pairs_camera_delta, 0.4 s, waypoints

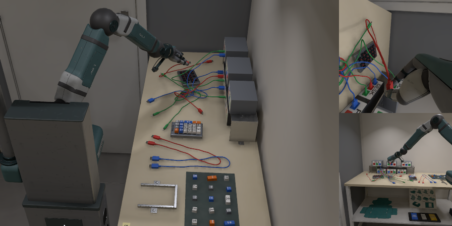R 73 -238 1966, 77 43 47, -16 -59 79, 4, tips 15 34 125, 16 59 125, 6 45 63. Base. Camera 1184, 0 -80 -60

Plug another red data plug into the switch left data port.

position x=+76 y=+52 z=+35 rotation rx=+1.2 ry=+3.8 rz=+4.6 grip=-4 thumb thumb_x=+1 thumb_y=+14 thumb_z=-4 index index_x=+2 index_y=-11 index_z=-4 middle middle_x=+0 middle_y=+0 middle_z=+0 | base forward=+0 left=+0 turn_left=+0.0
